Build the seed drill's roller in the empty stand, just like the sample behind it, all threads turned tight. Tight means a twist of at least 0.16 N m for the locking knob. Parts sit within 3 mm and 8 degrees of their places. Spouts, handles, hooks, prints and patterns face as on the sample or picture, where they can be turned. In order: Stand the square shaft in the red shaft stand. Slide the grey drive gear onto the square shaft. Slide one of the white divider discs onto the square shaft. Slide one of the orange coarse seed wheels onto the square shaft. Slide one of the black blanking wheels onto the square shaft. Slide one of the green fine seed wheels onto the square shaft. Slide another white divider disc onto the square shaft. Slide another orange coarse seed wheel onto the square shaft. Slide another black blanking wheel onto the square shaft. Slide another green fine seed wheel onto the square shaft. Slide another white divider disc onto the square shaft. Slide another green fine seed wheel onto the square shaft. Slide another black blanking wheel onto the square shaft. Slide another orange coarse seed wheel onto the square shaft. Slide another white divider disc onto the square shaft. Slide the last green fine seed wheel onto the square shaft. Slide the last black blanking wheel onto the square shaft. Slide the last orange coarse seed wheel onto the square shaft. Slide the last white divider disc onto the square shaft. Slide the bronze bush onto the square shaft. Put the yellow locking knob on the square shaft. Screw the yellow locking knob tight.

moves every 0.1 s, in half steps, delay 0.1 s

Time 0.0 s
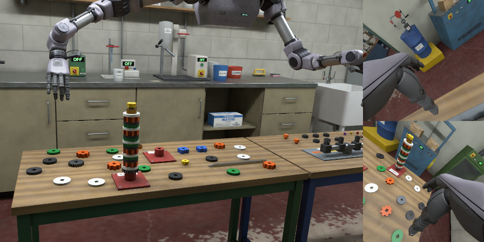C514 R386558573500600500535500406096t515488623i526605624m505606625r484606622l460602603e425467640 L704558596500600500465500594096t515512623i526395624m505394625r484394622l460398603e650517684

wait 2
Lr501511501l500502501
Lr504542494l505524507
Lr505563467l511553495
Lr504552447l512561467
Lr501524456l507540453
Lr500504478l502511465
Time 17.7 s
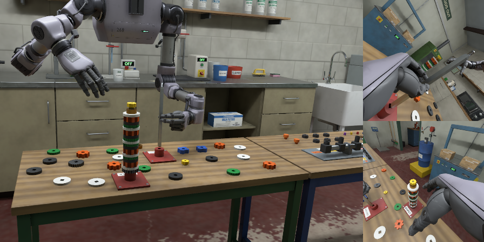C514 R426542526526589537575505435096t515488623i526605624m505606625r484606622l460602603e348529584 L482579587407497464464503593006t515465624i521443625m505443625r488457555l472461551e480558695

L501500498
L504502498
L504504498
L504506498
L499506497
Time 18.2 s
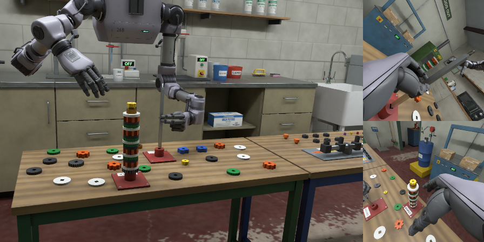C514 R426542526526589537575505435096t515488623i526605624m505606625r484606622l460602603e348529584 L482580587407497464464503593006t515465624i521443625m505443625r488457555l472461551e480558694

L498506496
L498506496
L499508497
L500510500
L500510500
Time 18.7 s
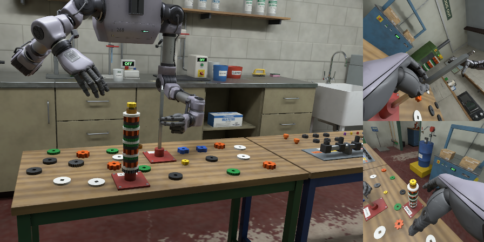C514 R426542526526589537575505435096t515488623i526605624m505606625r484606622l460602603e348529584 L482582586407497464464503593006t515465624i521443625m505443625r488457555l472461551e481558693

L500510500501502498500
L500510500
L500510500501502498500
L497512501
L498512499501502498500
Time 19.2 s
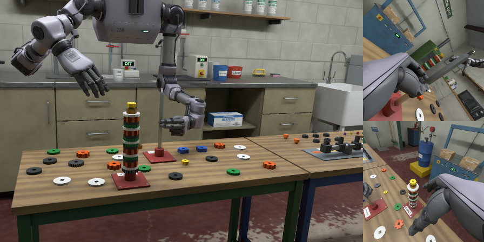C514 R426542526526589537575505435096t515488623i526605624m505606625r484606622l460602603e348529584 L482585586406498465465502594006t515465624i521443625m505443625r488457555l472461551e482558692

L498510499
L501510498501500498500
L500512500
L500512500
L500510500
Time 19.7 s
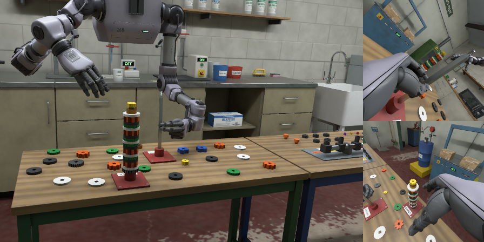C514 R426542526526589537575505435096t515488623i526605624m505606625r484606622l460602603e348530584 L482588586406499466466502594006t515465624i521443625m505443625r488457555l472461551e482558691

L502510501
L500512500
L500512500
L499498502
Lt500479492i499511496l500499499
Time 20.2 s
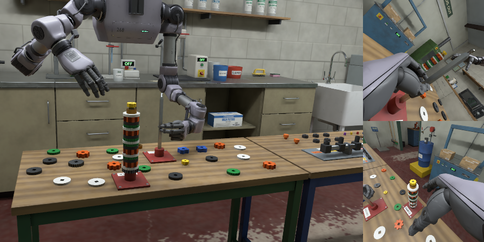C514 R426542526526589537575505435096t515488623i526605624m505606625r484606622l460602603e348529584 L482590586406498466466503594006t516465624i521443625m505443624r488457555l472461551e483558690

hold
hold
hold
hold
Rm500499500
Rm500488501r501494501l500499500
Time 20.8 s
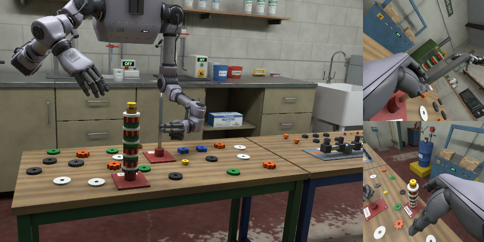C514 R426542526526589537575505435096t515488623i526605624m505606625r484606622l460602603e348529584 L482589586406499466466502594006t515465624i521443625m505443625r488457555l472460550e483558690

Rm500457488r503467498l504482506
Rm500442464r505439474l510452499
Ri500499500m500455454r504445453l512439474
Rm500479465r502469450l508457454
Rr500492469l503483459
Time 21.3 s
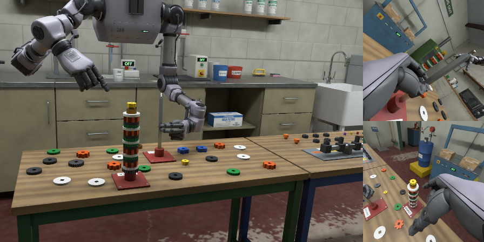C514 R426542526526589537575505435072t515488623i526604625m505545582r489541579l473539582e348529584 L482589586406499466466502594006t515465624i521443625m505443625r488457555l472460550e483558690

Rm500498493
Rm500500495r500500495l500500493
R497502501t500503501i499493501 Lt501488496i500506497m500506497
R492508502t500506501i499489501 L502502501t500499500i500501500m500501500
R479518505t500509501i499488501 L506502502t500501500i500499500m500499500
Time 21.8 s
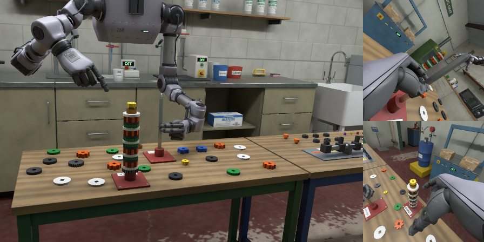C514 R425542526526589537575505435068t515489623i525600625m505544574r489540566l473537560e348529584 L482589586406499466466502594007t515465624i521443625m505443625r488457555l472460550e483558690

R467530509500498500500t500511500i499489500 L514502505
R451542513500496500500t500511500i500495500 L525502510t500500499i500499500m500499500
R438554516500492500500t500507500i500495500 L540502515t500500499i500499500m500499500
R427564518500486500500t500505500i500497500 L554496520t500504500i500495500m500495500r500501502l500501501
R427566518500482500500t500504500i500496500 L559488520502500497500t500508501i501491500m500491500r500501505l500501504
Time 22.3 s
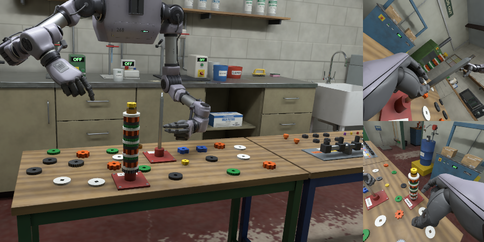C514 R414553530524589538578505438047t515504624i524587626m505544574r489540566l473537560e334521588 L488590589406499466466502594011t515467623i522441625m505441625r488457555l472460550e487558691

R424568519500480500500t500512500i499489500m500500498r500500498l500500498 L569472520504502491500t500511501i501489500m500488500r500501505l500501505
R424568519500480500500t500502500i500499500m500499500r500500501l500501500 L576458523506502480500t500512500i501488500m500488500r500501505l500501505
R424568519500480500500i500502500m500500501r500500501l500500501 L582446521509504472500t500510500i501490500m500490500r500501505l500501504
R426568520500478500500m500500501l500500501 L578444521512504467500r500501505l500501504
R424568519500480500500 L571446516512504465500l500501503
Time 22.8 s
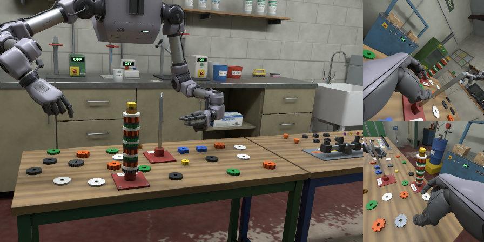C514 R394570535518589542588505453040t515508624i524584626m505543574r489540566l473538560e323509592 L507581594407516468468502595041t515481624i523425625m505425625r489460563l473462557e501556699

R424568519500482500500i500501500 L566448516512504465500
R432562519502486501500 L560450514512504465500
R441552516501490503500 L558450515512504465500
R456538511499494502500 L556454514513504466500
R470526509 L556454514513504466500
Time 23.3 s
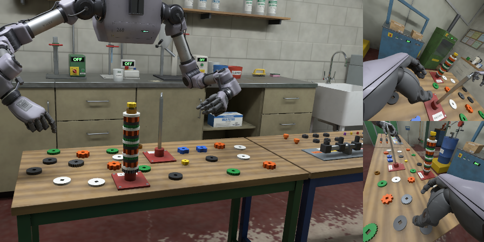C514 R376586540512589544593505464042t515507624i524585626m505544574r489540566l473538560e322512595 L525568599417551476472500596045t515483624i523424625m505423625r489460566l473462559e518550705

R483514503 L555454511512504465500
L556452514512506465500
L558450515513506463500
R500500500 L562448515513504466500
L566446516513504466500
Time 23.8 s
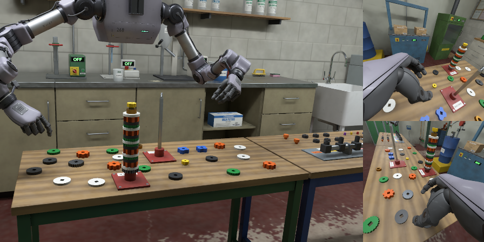C514 R374588540512589544593505465042t515507624i524585626m505544574r489540566l473538560e322512596 L541556603437576486475498597045t515483624i523424625m505423625r489460566l473462559e532542705

L573442518512504467500
L573442518510504471500
L566450516506504480500
L552462513505502489500
L535474509
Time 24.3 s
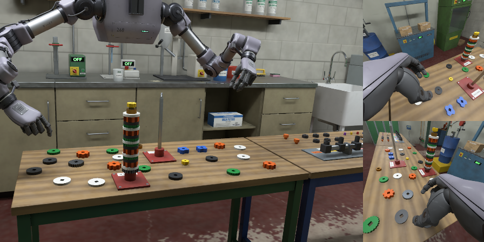C514 R374588540512589544593505465042t515507624i524585626m505544574r489540566l473538560e322512596 L558545607454588493477496597045t515483624i523424625m505423625r489460566l473462559e543534704

L518488505
R500500500 L508496503
hold
hold
hold
hold
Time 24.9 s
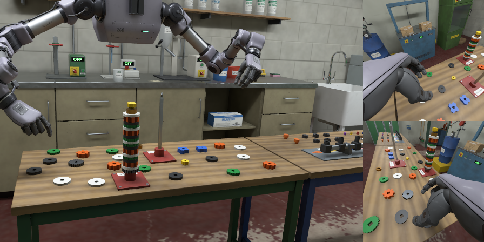C514 R374588540512589544593505465042t515507624i524585626m505544574r489540566l473538560e322512596 L561542608455589494477495597045t515483624i523424625m505423625r489460566l473462559e547529704

hold
hold
B495500508
B485500523
B473500542
B464500556
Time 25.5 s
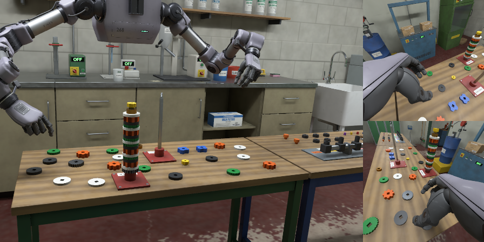C514 R377588541510589544595505469042t515507624i524585626m505544574r489540566l473538560e324512594 L562542616455589492474495596045t515483624i523423625m505423625r489460566l473462559e542529715

B458500566
B455499569
B455499569
B461499559
B470500547
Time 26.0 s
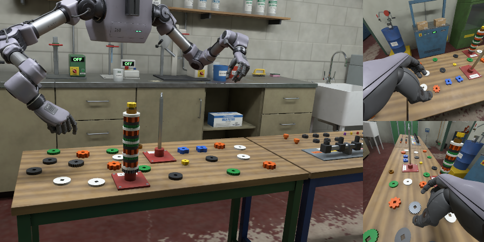C514 R396588550499589545599505491042t515507624i524585626m505544574r489540566l473538560e332512589 L558542666458589482452495588045t515483624i523423625m505423625r489460566l473462559e516529758

B481500530
hold
hold
hold
hold
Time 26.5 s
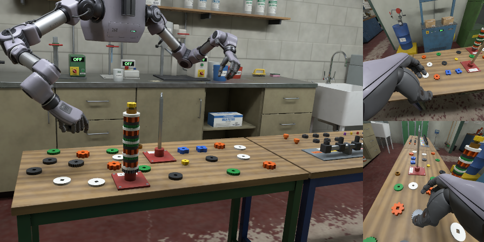C514 R402588553496589545600505499042t515507624i524585626m505544574r489540566l473538560e334512588 L555542681459589479446495584045t515483624i523423625m505423625r489460566l473462559e509529766

hold
hold
hold
R500508500
R500518500
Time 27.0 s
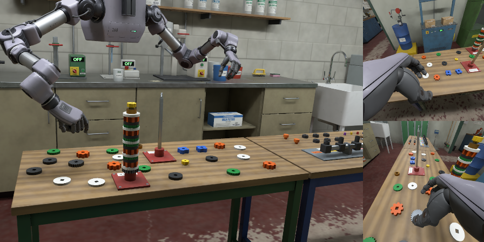C514 R402588553496589545600505498042t515507624i524585626m505544574r489540566l473538560e334513588 L555542681459589479446495584045t515483624i523423625m505423625r489460566l473462559e509529766

R501536498
R503554499
R503574499500502500500
R503582499
R503578499500502500500
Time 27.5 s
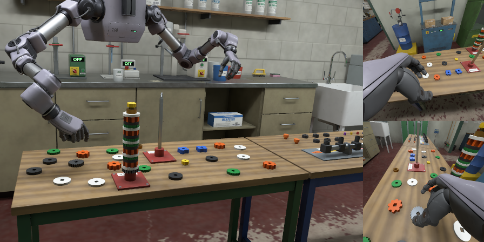C514 R402601553497589545600505498042t515507624i524585626m505544574r489540566l473538560e343527593 L555542681459589479446495584045t515483624i523423625m505423625r489460566l473462559e509529766

R503566499
R501546498
R500530500
R500512500
hold
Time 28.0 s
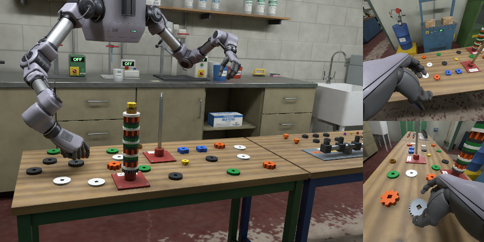C514 R402614553497589546600504497042t515507624i524585626m505544574r489540566l473538560e352534595 L555542681459589479446495584045t515483624i523423625m505423625r489460566l473462559e509529766

hold
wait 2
R500500500
R500504500
R499506502
R499506502
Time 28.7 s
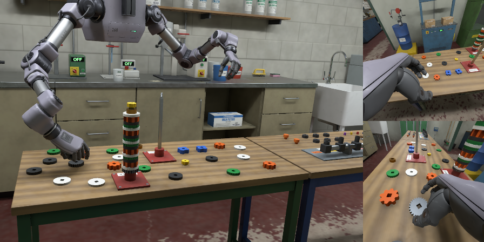C514 R402615553497589545600505497042t515507624i524585626m505544574r489540566l473538560e352534595 L555542681459589479446495584045t515483624i523423625m505423625r489460566l473462559e509529766

R500508500
R500508500
R500508500
R500506500
R500508500
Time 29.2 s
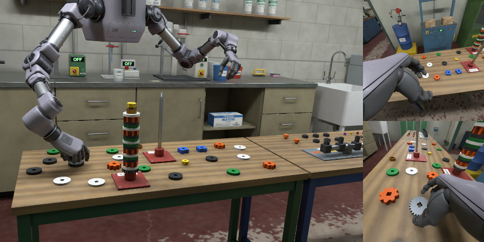C514 R402617553497589545600505497042t515507624i524585626m505544574r489540566l473538560e354535595 L555542681459589479446495584045t515483624i523423625m505423625r489460566l473462559e509529766

R500508500
R498508499
R499506497
R500506500
R502508501
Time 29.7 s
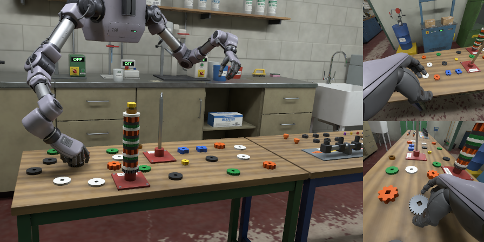C514 R402619553497589545600505497042t515507624i524585626m505544574r489540566l473538560e356536595 L555542681459589479446495584045t515483624i523423625m505423625r489460566l473462559e509529766

R500508500
R500508500
R500506500
R500500500
hold
hold
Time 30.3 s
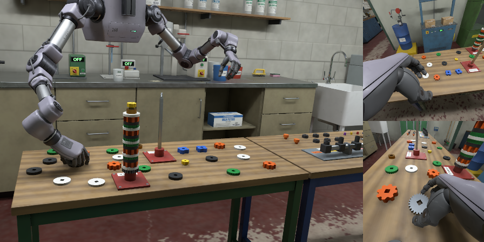C514 R402620553497589545600505497042t515507624i524585626m505544574r489540566l473538560e357536595 L555542681459589479446495584045t515483624i523423625m505423625r489460566l473462559e509529766

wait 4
Rt500503500i500496500
R502498501t500505500i500495500
R502500501
R500502500i500495500
Rt500503500i500495500
Rt499503500i500499500
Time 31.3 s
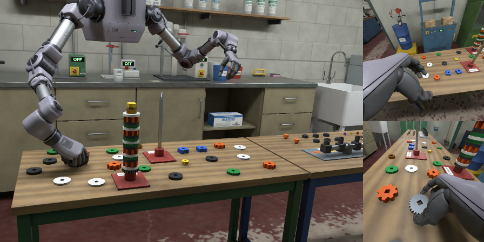C514 R402620553497589545600505497036t516511624i523580626m505544574r489540566l473538560e357536595 L555542681459589479446495584045t515483624i523423625m505423625r489460566l473462559e509529766

Rt499501500i500498500
Rt499507500i499492499m500500498r500500498l500500498
Rt500512499i499487498m500500497r500500497
Rt500514499i499486498m500500497l500500497
Rt500516498i499485498m500500497r500500497
Rm500500497r500500497l500500498
R500492500m500500497l500500498
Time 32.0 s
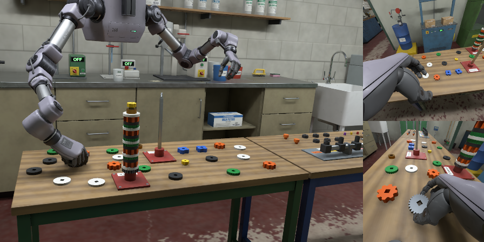C514 R402620553497589545600505497034t516512624i523578626m505544570r489540563l473538556e357536595 L555542681459589479446495584045t515483624i523423625m505423625r489460566l473462559e509529766

R502482501m500500497r500500497l500500498
R511466502500502500500
R524452504t504515498i499485497m500500497r500501497l500501498
R542436509502506501500
R559428513503510499500m500500497r500501498l500501498
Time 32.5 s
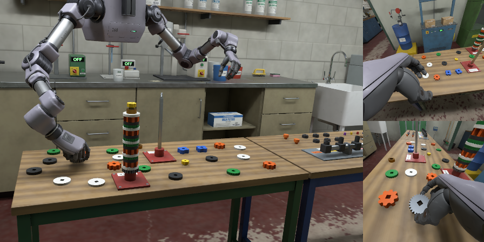C514 R405612554497589545600505496033t514513624i523578626m505544566r488541558l473538554e350533596 L555542681459589479446495584045t515483624i523423625m505423625r489460566l473462559e509529766

R569424515501512498500
R575424517500514500500m500501498r500501498l500501498
R580424518500518500500
R580424520501520498500
R579426519501520498500
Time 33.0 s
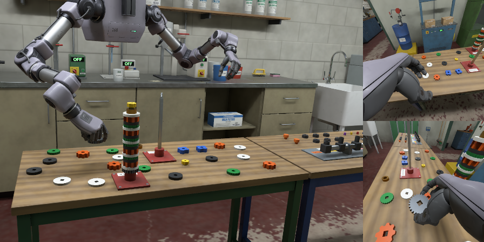C514 R424593558503589545598506483034t515513624i523578626m505545563r488542556l472539551e345531596 L555542681459589479446495584045t515483624i523423625m505423625r489460566l473462559e509529766

R579428519501522498500
R581428519501522498500
R580430520500522500500
R580430520500522500500
R581428523500520500500
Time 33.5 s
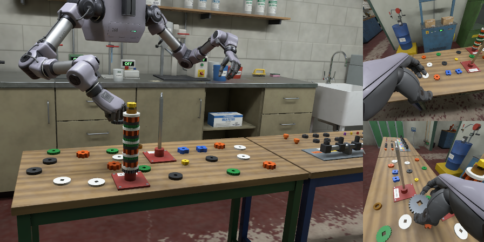C514 R445574563511589544593505465034t515513624i523578626m505545563r488542556l472539551e353537599 L555542681459589479446495584045t515483624i523423625m505423625r489460566l473462559e509529766

R581428523501518498500
R583428524501518498500
R581430526500516500500
R576434527500512500500
R566442528500508500500
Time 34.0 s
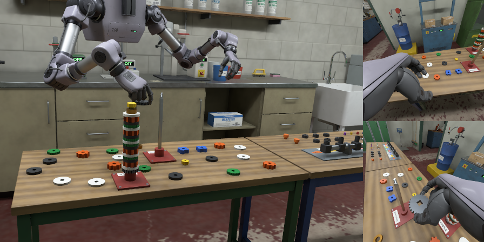C514 R466557569519589542587505451034t515513624i523578626m505545563r488542556l472539551e380548606 L555542681459589479446495584045t515483624i523423625m505423625r489460566l473462559e509529766

R554452527500506500500
R536466522
R520480516
R507490507
R502496504t504515498r500501500l500501500
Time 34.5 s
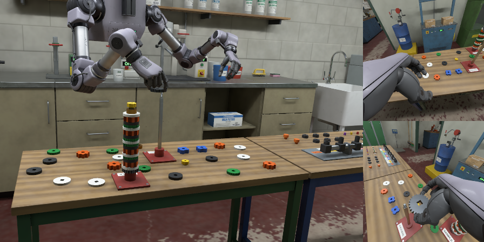C514 R476547575520589541585505447034t515513624i523578626m505545563r488542556l472539551e396550612 L555542681459589479446495584045t515483624i523423625m505423625r489460566l473462559e509529766

hold
hold
R503500509
R507500519
R514502536
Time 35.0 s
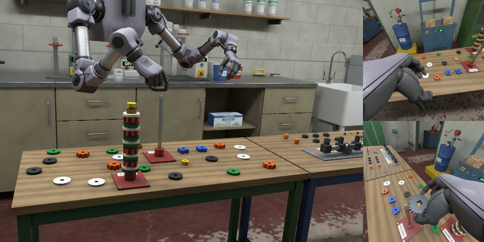C514 R477547576520589541585505447034t516512624i523578626m505545563r488543556l472540551e398551615 L555542681459589479446495584045t515483624i523423625m505423625r489460566l473462559e509529766

R516504544
R513512538
R507522522
R503530507
R502532501
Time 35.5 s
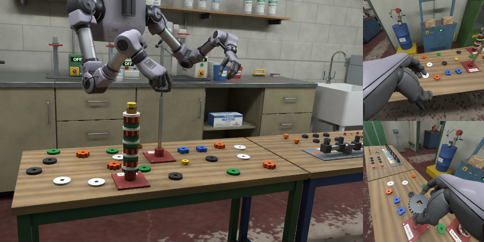C514 R479551584520589541585505448034t516512624i523578626m505545563r488543556l472540551e403553626 L555542681459589479446495584045t515483624i523423625m505423625r489460566l473462559e509529766

R501536498
R500538500
R500554500t501515498
R500566500
R500586500
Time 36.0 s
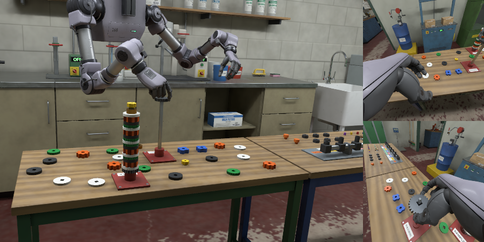C514 R480562584520589541585505448034t516512624i523578626m505545563r488543556l472540551e399555630 L555542681459589479446495584045t515483624i523423625m505423625r489460566l473462559e509529766

R500602500
R500612500
R500614500
R500612500
R500608500
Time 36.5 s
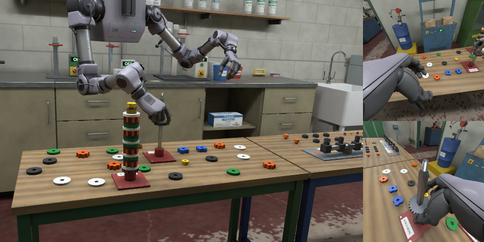C514 R480589584520589541585505448034t515512624i523577626m505545563r488543556l472540551e394557635 L555542681459589479446495584045t515483624i523423625m505423625r489460566l473462559e509529766

R502596501
R503580499
R501554498
R501534498t504516499
R500514500
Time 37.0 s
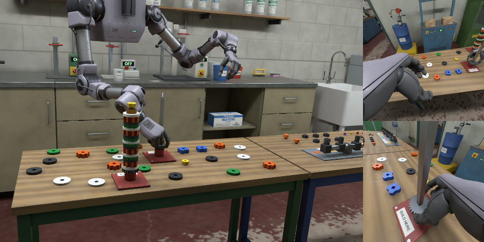C514 R480610584520589541585505448034t515512624i523577625m505545563r488543556l472540551e394557635 L555542681459589479446495584045t515483624i523423625m505423625r489460566l473462559e509529766

hold
hold
Rt500513499i499491499
R499502502t500504500i500497500
R496496495t500499500i500501500
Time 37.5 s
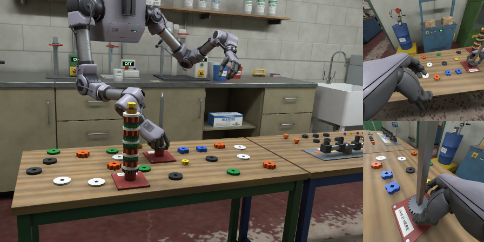C514 R480610584520589541585505448035t517511624i523576625m505545563r488543556l472540551e394557635 L555542681459589479446495584045t515483624i523423625m505423625r489460566l473462559e509529766

R492488487
R486478478t500499500
R479472474t500499500i500501500
R465482477500502500500t499497500i500505500m500499503r500499503l500499502
R446494483500506500500t499496500i501508500m500499507r500498506l500499504
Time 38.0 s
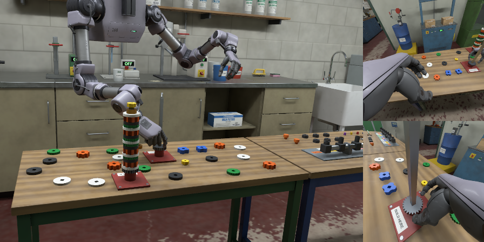C514 R476606579520589541585505447037t517509624i523578625m505545563r488543556l472540551e391557631 L555542681459589479446495584045t515483624i523423625m505423625r489460566l473462559e509529766

R420508487500514500500t499497500m500498507r500497507l500499504
R400518491500522500500t499499500m500500506r500498506l500499505
R389526493500528500500m500500505r500499504l500499504
R387532496502530501500t499501500r500500503l500499504
R401534496500524500500l500499502
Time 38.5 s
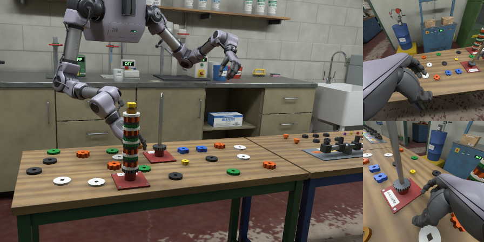C514 R451610576527589536573505432043t515506624i524585625m505543573r489540565l473538558e364555633 L555542681459589479446495584045t515483624i523423625m505423625r489460566l473462559e509529766

R420532497500516500500
R449528497500508500500
R472524498
R490514501
R497504501
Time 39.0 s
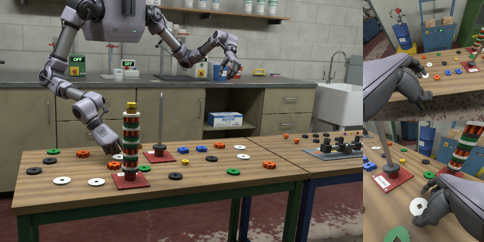C514 R439616576530589534567505426043t515507624i524585625m505543574r489540566l473538559e353551634 L555542681459589479446495584045t515483624i523423625m505423625r489460566l473462559e509529766

hold
hold
hold
R503512499i500497500
R503522499t500503500i499494500
R503520499
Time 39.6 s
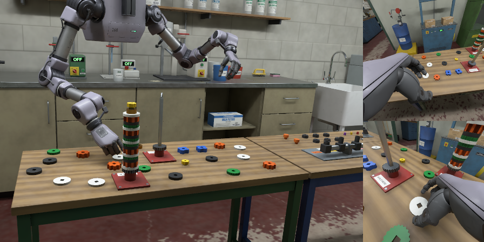C514 R438618576530589534568505426042t515507624i524584625m505543574r489540566l473538559e354552634 L555542681459589479446495584045t515483624i523423625m505423625r489460566l473462559e509529766

R501510498t500503500i500495500
Rt500503500i500495500
Ri499495500
hold
Rt499499500i500500501
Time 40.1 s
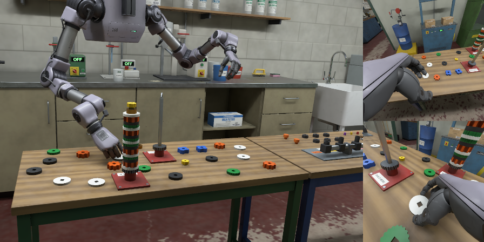C514 R439620575530589534568505426037t515508625i523577626m505543574r489540566l473538559e355552634 L555542681459589479446495584045t515483624i523423625m505423625r489460566l473462559e509529766

R499504502t500503500i500496500
R499506502t500505500i500495500m500500497r500500497l500500498
R498508503t500507500
Ri500495499m500500497r500500497l500500497
Rm500500497r500500497
R498506503m500500497l500500498
R498498503
